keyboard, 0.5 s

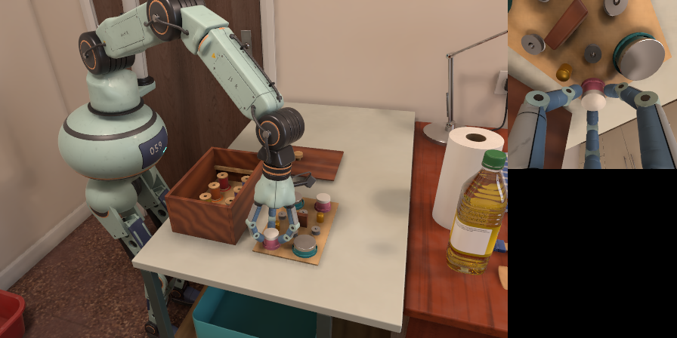R 1 590 691, -12 99 -8, -4 -8 -100, 36, tips 0 -25 146, 23 14 146, -23 13 146. Base. Camera 1426, -3 52 85, 100 7 0

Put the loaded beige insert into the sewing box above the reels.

> d11 r35 w9 e3 l1 z4 thumb 0 -2 0 index 1 0 0
